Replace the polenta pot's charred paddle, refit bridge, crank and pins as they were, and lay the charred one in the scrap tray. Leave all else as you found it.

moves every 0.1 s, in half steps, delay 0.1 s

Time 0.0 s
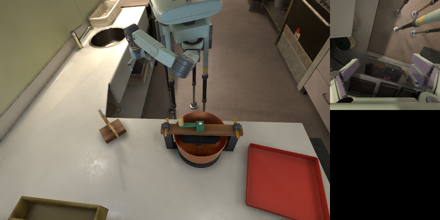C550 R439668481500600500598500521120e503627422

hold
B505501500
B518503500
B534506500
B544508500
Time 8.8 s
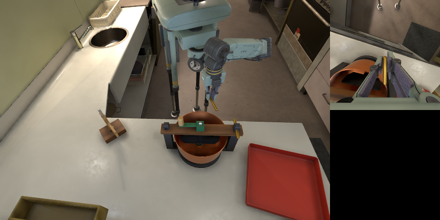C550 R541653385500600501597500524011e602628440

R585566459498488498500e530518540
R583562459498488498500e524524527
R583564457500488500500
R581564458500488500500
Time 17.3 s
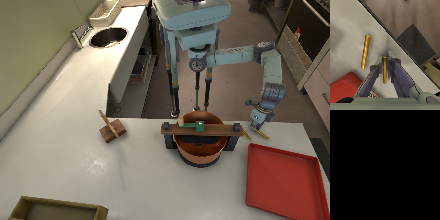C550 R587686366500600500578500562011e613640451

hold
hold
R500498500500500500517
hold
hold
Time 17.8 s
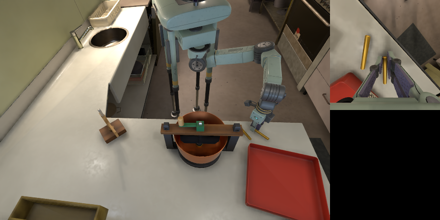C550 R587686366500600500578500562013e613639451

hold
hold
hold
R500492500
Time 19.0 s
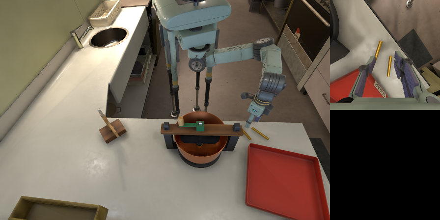C550 R576669366497600501570501572048e607629448

R421432502505474507500
R419436498505474507500
R418438494503474508500e460456476
R417438486503474508500e458470462
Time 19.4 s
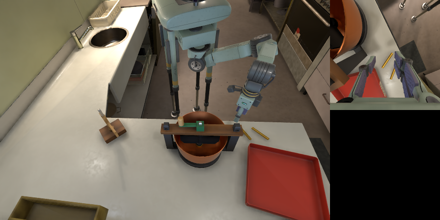C550 R559656367492600503554502584048e600621442

R416440476503472508500e456486448
R418446468503472508500e449486445
R419450462503472506500e439480446
R420452455503474506500e436494437
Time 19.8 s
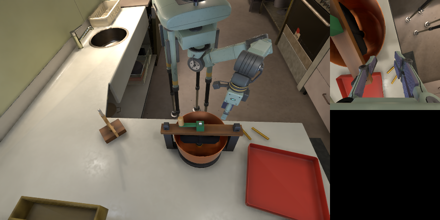C550 R540642360486599503534502594048e589616431

R420456449503474508500e430498436
R421462447503474508500
R428464450501476506500
R441468458501480504500
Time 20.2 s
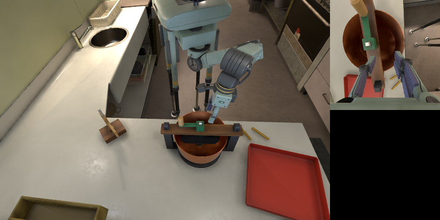C550 R525634351481598503518500598048e573615419

R457476468501486504500
R475488482500492502500
hold
hold
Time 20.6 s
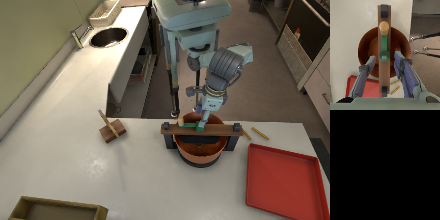C550 R517629345479598502509499600048e564614415

hold
hold
hold
R500516500
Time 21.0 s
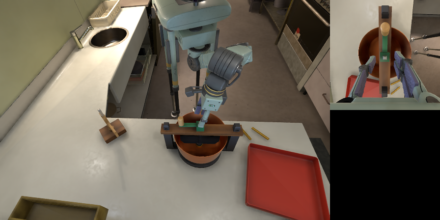C550 R517630345479598502509500600048e564614415

R502534498
R502546498500502500500
R502546500
R500542500
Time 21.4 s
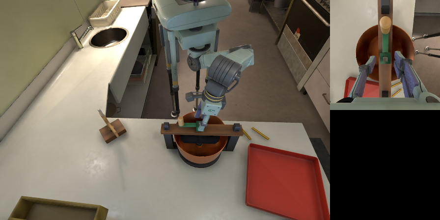C550 R518639345479598502510500600048e569617415

R500536500
R500522500
hold
R500500500
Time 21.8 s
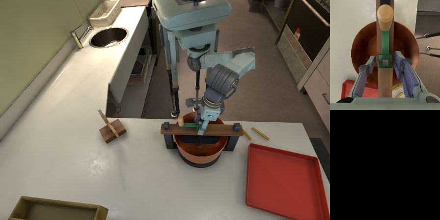C550 R518643345479598502510500600048e572619415

R500500500500500500471
hold
hold
hold
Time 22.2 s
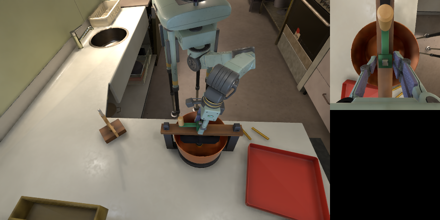C550 R518643345479598502510500600035e572619415

hold
hold
R500498500
R500488500
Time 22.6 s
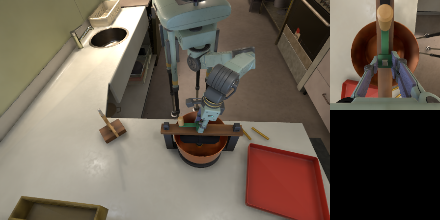C550 R518643345479598502510500600030e572619415

R500478500
R498466500
R498460500
R498456500
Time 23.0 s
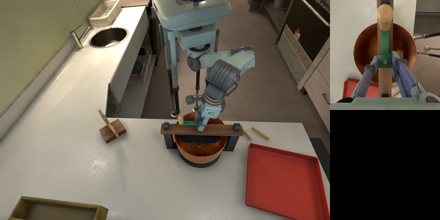C550 R517636345479598502510500600030e569617415

R500460502
R500464502
R500472500
R500484500
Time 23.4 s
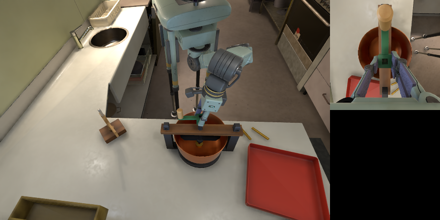C550 R517629345479598502510500600030e564614415

R500494500
hold
hold
hold
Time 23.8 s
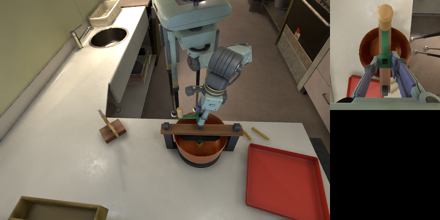C550 R518629345479598502510500600030e564614415

hold
hold
hold
R500498500
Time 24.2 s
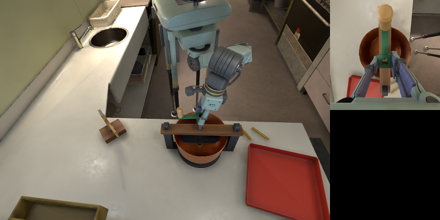C550 R518629345479598502510500600030e564614415

hold
hold
R491500505
R478500513500500498500
R454504527499500496500
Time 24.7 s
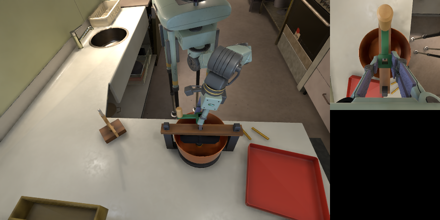C550 R514629347481598502510500600030e564613415

R433510538499500494500
R420522546499500492500e495502497
R414532549499502492500e491518483
R418544547501502492500e489520479
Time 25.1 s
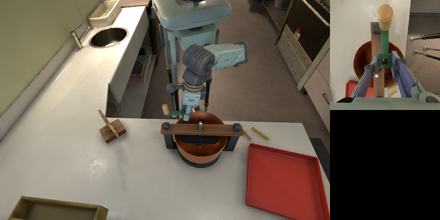C550 R498634357487599501511501599030e563614414

R420554546501500494500
R424562544501500492500e482526476
R427564541501500492500e477534471
R427568541501502492500e472528472
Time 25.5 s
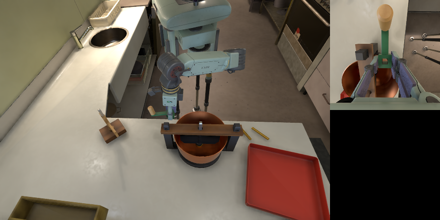C550 R482647366493600501510500599030e558619409

R429566541499502494500
R428566543499502494500
R429566541499500492500
R429568541501500492500
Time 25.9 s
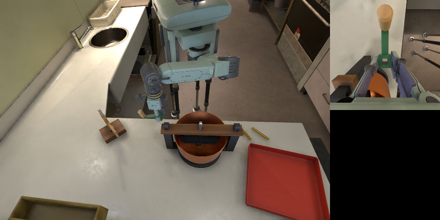C550 R468660373499600500511500599030e550621405

R429566539501500494500
R437564536499500494500
R446564530499500494500
R463560522
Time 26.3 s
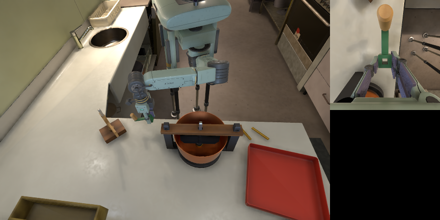C550 R454676382505600500511499599030e539625401

R483550509
R496538503
R500528502
R500514500
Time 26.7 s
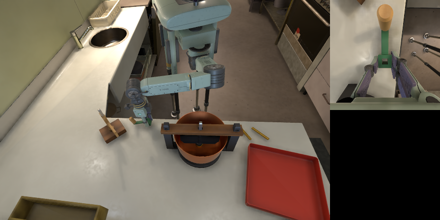C550 R452683382505600501511499599030e538628399

hold
hold
R500500500500500500518
hold
hold
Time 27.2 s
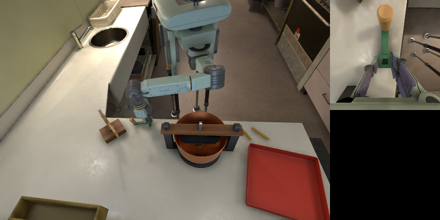C550 R452684382504600501511499599033e538629399

hold
hold
hold
hold
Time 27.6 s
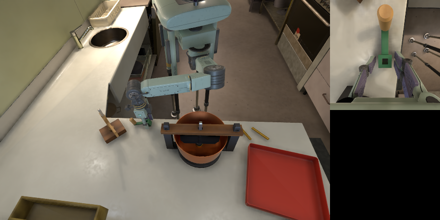C550 R452684382504600501511499599048e538629399

R500488500
R500472500
R500454500
R500444500500500498514
R510446499500500500500
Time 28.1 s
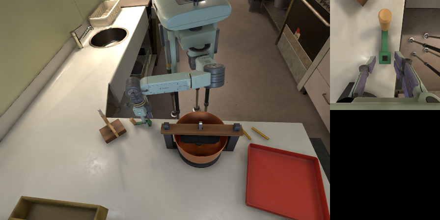C550 R452676382505600500511499599048e537625401

R526450496500500502500e521490507
R549452491501500504500e545508501
R567446488501500506500e559506505
R579438484501500506500e569494516
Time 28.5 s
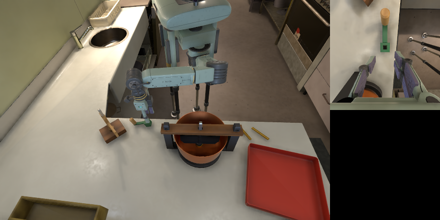C550 R459666381502600501511499599053e545625402

R584432483501498506500e570486524
R586434481501498506500
R585440475501500506500
R584446465501500506500
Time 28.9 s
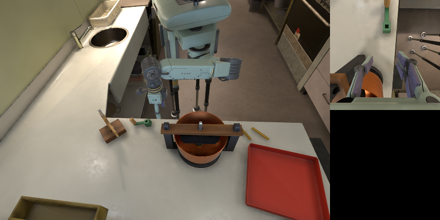C550 R477652377497600501511500599062e560622407

R585450457501498506500
R581458449501498506500e538490525
R582462439499498506500
R580468429499500506500
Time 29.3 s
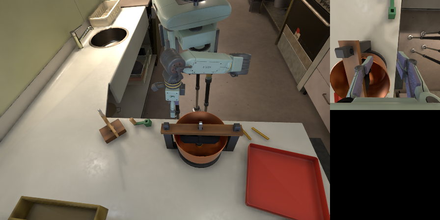C550 R495642368492600501510500600062e568621412

R576476426501500508500
R570484427501498506500
R568484427499498506500
R554486443
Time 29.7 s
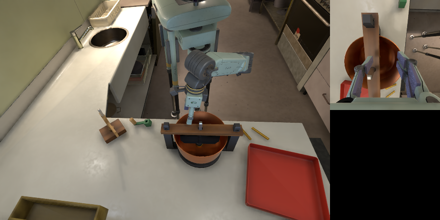C550 R511637353486599502509500600062e569622411

R538492458498500502500
R517496477
R507498491
hold
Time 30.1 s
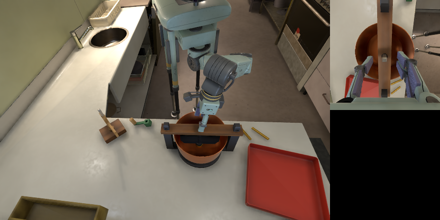C550 R518635345484599501509500600062e567622410

hold
hold
R500516500
R500532500
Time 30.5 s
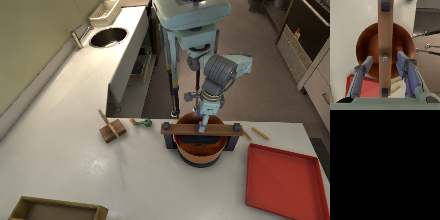C550 R518636345484599501509501600062e567622411

R502544500
R500544500
R500540500
R500534500
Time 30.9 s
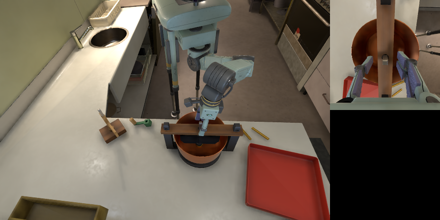C550 R518645345484599501509501600062e572627410

R500522500
hold
hold
R500498500500500500472
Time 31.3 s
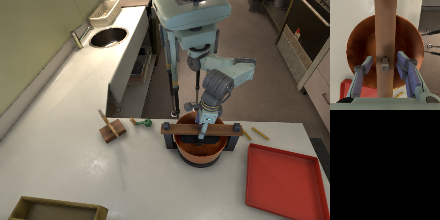C550 R518648345484599501509500600062e573629410

hold
hold
hold
hold
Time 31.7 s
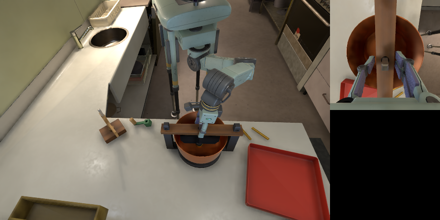C550 R518648345484599501509500600044e573629410

hold
R500498500
R500486500
R500470500
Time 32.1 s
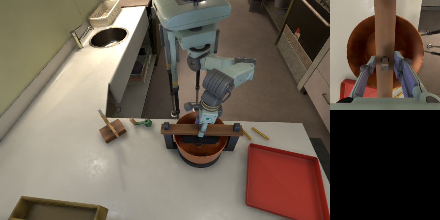C550 R518648345484599501509500600044e573628410

R500456500
R500450500
R500448500
R500450500e473464506
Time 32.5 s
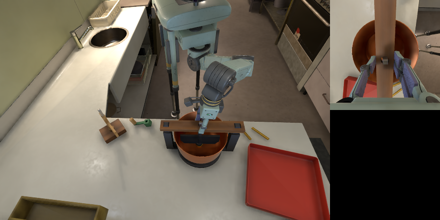C550 R518637345484599501509500600044e568623411

R500454502e475460512
R500460502e476462514
R500474500e485476508
Re494492503
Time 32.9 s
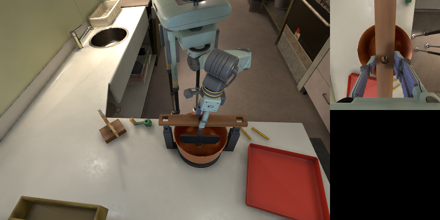C550 R518629345484599501509500600044e563616413

hold
hold
hold
R484498504500496500500
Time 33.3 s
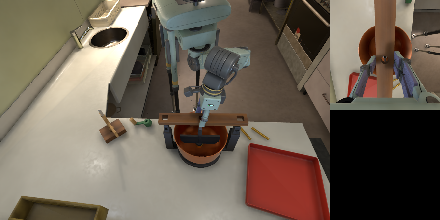C550 R518629345484599501509501600044e563616413

R467498509502492500500
R440494517500488500500
R421492524500486500500
R403490531500484500500
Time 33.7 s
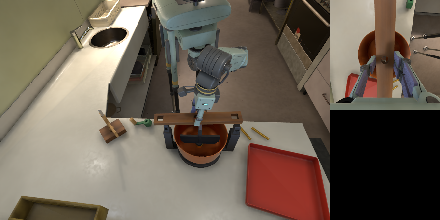C550 R507628348484599500501500600044e560614412

R399492529500482500500
R395492530500480500500
R395490530500480500500e444494490
R396490532500480500500e439500487
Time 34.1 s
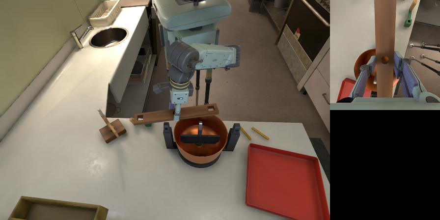C550 R485627355486599498487500599044e549612411

R397494530500480502500e439502487
R401506525500480502500e440502491
R404518521500478500500e443504494
R417540512498476500500
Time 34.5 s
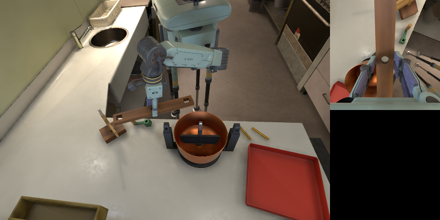C550 R464628360486599496472500596044e536612408

R432558504498476500500
R454582493500476502500e494540475
R471594484500478502500e505556465
R485604478500480502500
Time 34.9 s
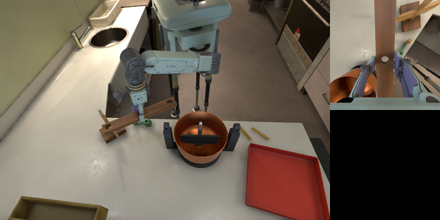C550 R453644359487599493455500590044e533620404

R491604477500480500500
R494602477500480500500
R496600476500482500500
R497598478500484500500
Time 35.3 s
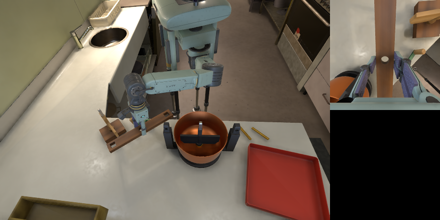C550 R452663355488599492444500583044e536629399

R495594482500486500500
R497572490
R499552496500496500500
R502532500
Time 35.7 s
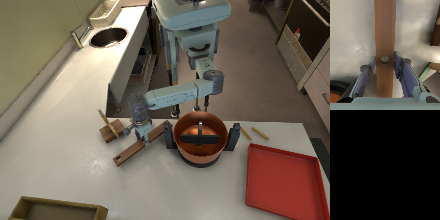C550 R451682351489599491438500578044e537636397

R500522502
R500512500
hold
hold
